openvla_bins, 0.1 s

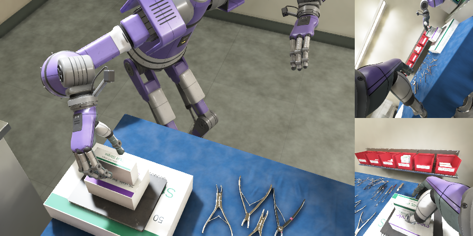R -150 101 808, 53 69 49, -35 71 -62, 52, tips 15 13 125, 21 81 126, 4 80 125, -12 82 122. L 370 -164 1045, 15 97 22, 54 -26 80, 96, tips 15 12 123, 21 -106 124, 4 -106 125, -13 -107 122. Camera 870, -1 -66 -75

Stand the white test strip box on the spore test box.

126 119 122 128 128 128 217 128 125 128 128 132 128 128 132 128 128 132 128 128 128 128 128 128 128 255 128 128 128 128 128 128 128 128 128 128 128 128
